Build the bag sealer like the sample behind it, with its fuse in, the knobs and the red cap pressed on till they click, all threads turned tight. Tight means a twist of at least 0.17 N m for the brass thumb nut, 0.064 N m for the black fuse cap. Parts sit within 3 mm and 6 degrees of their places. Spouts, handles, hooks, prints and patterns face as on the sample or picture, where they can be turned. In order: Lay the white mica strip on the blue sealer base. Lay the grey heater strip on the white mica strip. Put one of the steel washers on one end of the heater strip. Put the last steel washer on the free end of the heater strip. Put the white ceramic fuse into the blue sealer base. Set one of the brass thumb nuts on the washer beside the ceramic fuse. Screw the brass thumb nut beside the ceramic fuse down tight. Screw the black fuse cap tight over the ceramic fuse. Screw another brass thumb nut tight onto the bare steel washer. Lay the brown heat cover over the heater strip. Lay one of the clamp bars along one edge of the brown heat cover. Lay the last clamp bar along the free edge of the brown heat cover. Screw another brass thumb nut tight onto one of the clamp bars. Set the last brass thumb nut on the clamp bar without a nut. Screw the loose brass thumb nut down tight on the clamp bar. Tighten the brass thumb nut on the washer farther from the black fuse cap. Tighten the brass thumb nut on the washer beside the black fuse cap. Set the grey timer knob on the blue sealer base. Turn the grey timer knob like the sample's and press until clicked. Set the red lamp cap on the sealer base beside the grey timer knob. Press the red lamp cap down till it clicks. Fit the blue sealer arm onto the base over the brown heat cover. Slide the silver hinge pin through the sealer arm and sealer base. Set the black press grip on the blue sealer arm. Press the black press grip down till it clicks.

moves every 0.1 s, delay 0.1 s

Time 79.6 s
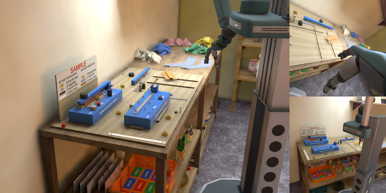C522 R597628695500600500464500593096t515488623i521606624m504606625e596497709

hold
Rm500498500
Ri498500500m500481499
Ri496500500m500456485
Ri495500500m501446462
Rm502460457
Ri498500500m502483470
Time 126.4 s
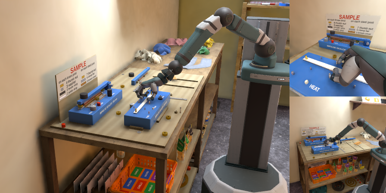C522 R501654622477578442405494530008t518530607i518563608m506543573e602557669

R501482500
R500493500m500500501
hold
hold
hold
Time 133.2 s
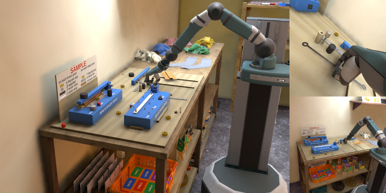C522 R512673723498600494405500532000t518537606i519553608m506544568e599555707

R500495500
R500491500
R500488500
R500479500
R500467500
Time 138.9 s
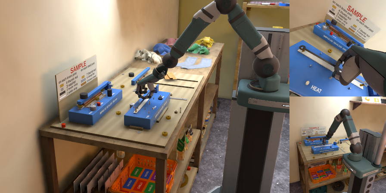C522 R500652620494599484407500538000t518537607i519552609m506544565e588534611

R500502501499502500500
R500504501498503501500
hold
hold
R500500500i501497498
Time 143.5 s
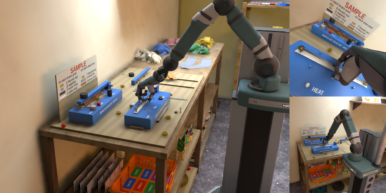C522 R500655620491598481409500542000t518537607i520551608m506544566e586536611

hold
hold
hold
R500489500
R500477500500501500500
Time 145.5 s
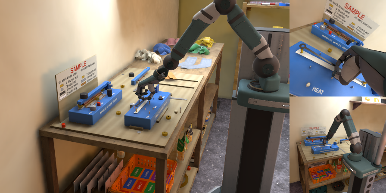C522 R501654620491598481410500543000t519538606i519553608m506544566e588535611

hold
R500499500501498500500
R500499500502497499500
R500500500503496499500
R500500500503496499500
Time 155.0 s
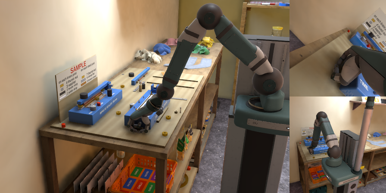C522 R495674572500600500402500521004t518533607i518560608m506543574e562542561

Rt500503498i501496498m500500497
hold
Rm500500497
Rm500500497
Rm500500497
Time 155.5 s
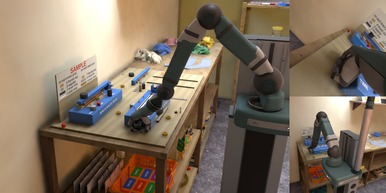C522 R495674572500600500402500521004t518533606i518560607m507543571e562542561

Rm500500497
R501495500
R501484500m500500497
R501471500
R501461500t500502499m500501498
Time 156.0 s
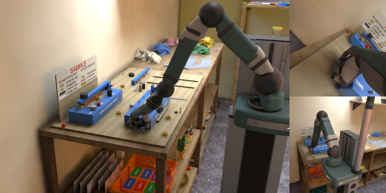C522 R495670572500600500402500521004t518533606i518560608m507543566e564540561

R500456500t500501499i500497499m500501500
R500455500m500500502
R500460500
R500468500m500500502
R499479500
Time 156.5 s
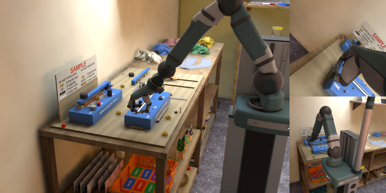C522 R495648572500600500402500521004t518533606i518560608m507544567e579529558

hold
R500498500
hold
hold
B498500500
B493500500
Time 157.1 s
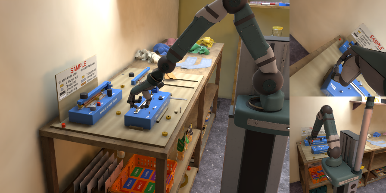C522 R495644572500600500402500521004t518533606i518560608m507544568e583527557

B486500500
B478500499
B471500499
B464500499
B457500499
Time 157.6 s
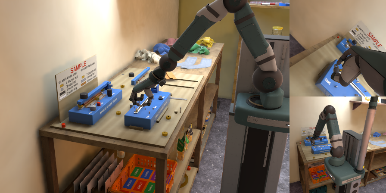C522 R498644580500600500402500521004t518533606i518560608m507544568e585527565

B451500498
B445500498
B440500498
B436500498
B433500497
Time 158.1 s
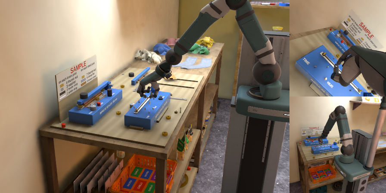C522 R506644607500600500402500522004t518533606i518560608m507544568e594527591

B430500497
B428500497
B427500497
B426500497
B427500498
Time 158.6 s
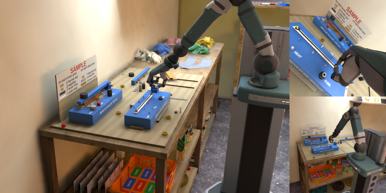C522 R518644643500600500403500523004t518533606i518560608m507544568e605527627

B428500498
B430500498
B432501497
B436501497
B440500499
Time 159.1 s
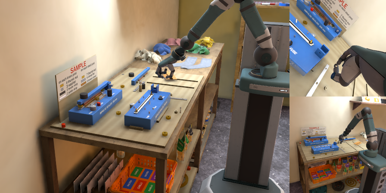C522 R530644680500600500403500524004t518533606i518560608m507544568e617527663

B446500501
B451500499
B457500498
B463500499
B470500499
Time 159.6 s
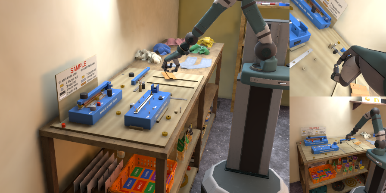C522 R540644708500600500403500524004t518533606i518560608m507544568e627527690

B477500499
B485500500
B493500500
hold
hold
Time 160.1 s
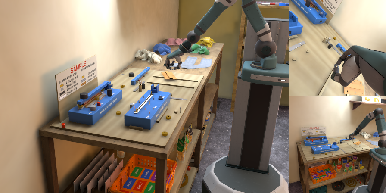C522 R543644718500600500403500524004t518533606i518560608m507544568e630527700

R494500487500497500500
R487500473500494500500
R481501461500491500500
R478501454500490500500
R477500451500489500500
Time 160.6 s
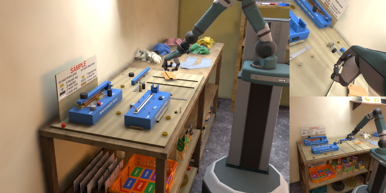C522 R539644708500600500401500517004t518533606i518560608m507544568e628528697

R477500450500489500500
R477500449500490501500
R477500449500490501500t499501499i501496498
R477500450500491500500t499502499i501495498m500500499
R477501450500491500500t499503499
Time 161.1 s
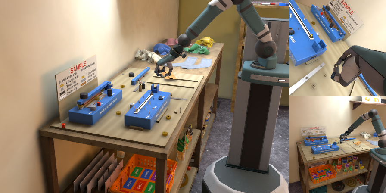C522 R526644683500600500400500497004t518533606i518560608m507544568e620532689

R477501450500491500500m500500498
R478502450499492501500
R478505450499493501500m500500498
R479509454500493501500
R485516467500495500500
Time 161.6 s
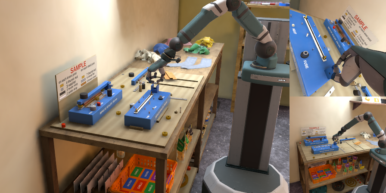C522 R514646658500600500402500482004t517532607i518559608m507544565e611540679

R492520480500497500500
R497514491
hold
hold
hold
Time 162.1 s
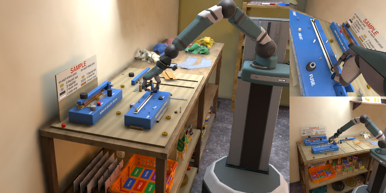C522 R510653648501600500403501476004t517532607i518559608m507544565e606547675

hold
R500503501
R500505502500501501500
R500507502
R500507501
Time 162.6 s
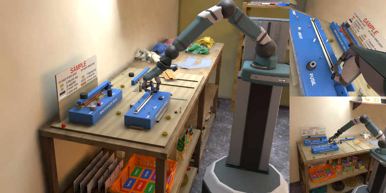C522 R510654648500600500403500477004t517532607i518559608m507544564e605548675

R500510500
R500512500
R500512500500500499500
hold
hold
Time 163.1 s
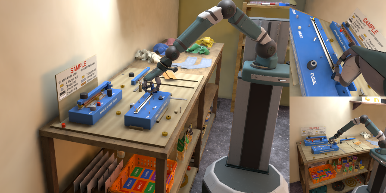C522 R510656648500600500403500477002t517534605i519558607m507544564e605548675

Rt501502500
Rt501503499i500499500
hold
Ri500498500
Rt500503499
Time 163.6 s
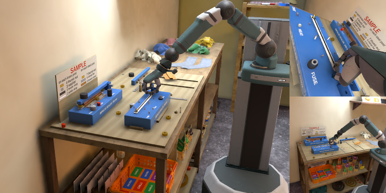C522 R510657648500600500403500477000t518536606i519555606m507544564e604549675

Ri500497499
hold
hold
Rt500502499i500498499
Rt500501500i500499500
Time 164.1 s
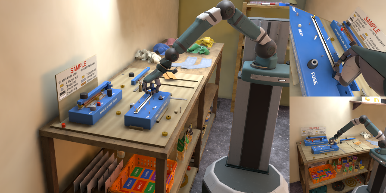C522 R510657648500600500403500477000t517536606i519555607m507544564e604549675

R500496500t500498500i500502500
R500491500t500496500i499504500
R500482500t500494500i499508500m500500501
R500476500t500494500i499507500m500499505
R500475500t500498500m500500506
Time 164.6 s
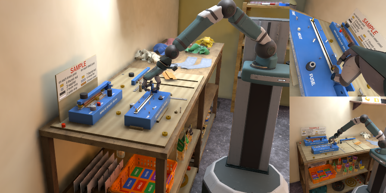C522 R510652648500600500403500477007t517531606i518561607m507544565e606547675

R500479500i500502500m500500506
R500488500i500501501m500500505
hold
hold
R500500500
hold
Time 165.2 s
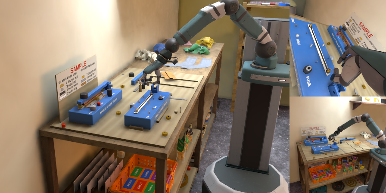C522 R510644648500600500403500477009t517530606i518564608m507543574e609543676

Rt501497505i499504506
Rt501486514i497517515
Rt502471518i497531516
Rt499467512i499534508m500500501
Rt498473503
Rt497486498i501509498
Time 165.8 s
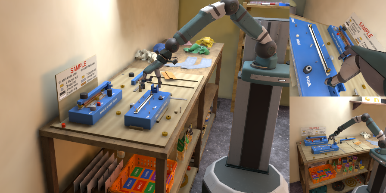C522 R510644648500600500403500477059t518497625i515600625m507543574e609543676

Rt498494498
hold
Ri500501500
hold
hold
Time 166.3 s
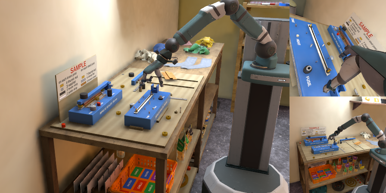C522 R510644648500600500403500477072t515488623i515606623m507543574e609543676

hold
B504500500
B511500501
B519500501
B527500502
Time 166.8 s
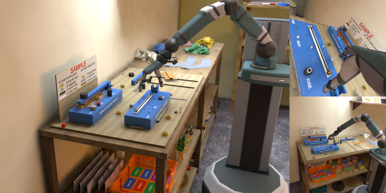C522 R509644645500600500403500477072t515488623i515606624m507543574e608543674

B535500503
B542500503
B548500503
B553500504
B558500505
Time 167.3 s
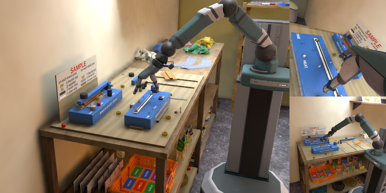C522 R502644624500600500403500476072t515488623i515606624m507543574e602543655

B563500505
B567500505
B570500505
B572500505
B573501505
